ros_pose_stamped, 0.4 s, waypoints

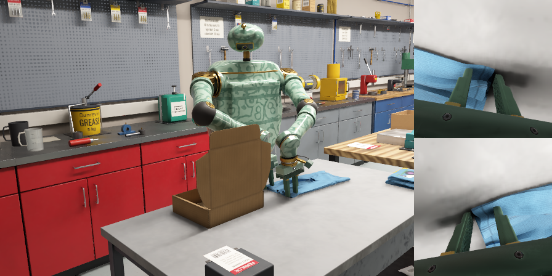R 325 -90 20, 6 15 -99, -8 99 14, 33. L 455 -74 23, -3 13 -99, 9 -99 -13, 33. Base. Camera 1535 -1032 525, -86 47 -19, 48 88 -4
right_pose: {position: {x: 0.3247, y: -0.0903, z: 0.0198}, orientation: {x: -0.040, y: 0.996, z: 0.074, w: 0.034}}
right_gripper: {position: 0.0329}
left_pose: {position: {x: 0.4549, y: -0.0742, z: 0.0229}, orientation: {x: -0.997, y: -0.046, z: 0.014, w: 0.066}}
left_gripper: {position: 0.0330}
base: {forward: 0.0000, left: 0.0000, turn_left: 0.000}

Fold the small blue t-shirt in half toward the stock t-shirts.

right_pose: {position: {x: 0.3247, y: -0.0897, z: 0.0146}, orientation: {x: -0.040, y: 0.996, z: 0.074, w: 0.033}}
left_pose: {position: {x: 0.4550, y: -0.0736, z: 0.0166}, orientation: {x: -0.997, y: -0.046, z: 0.014, w: 0.066}}
base: {forward: 0.0001, left: -0.0002, turn_left: 0.000}
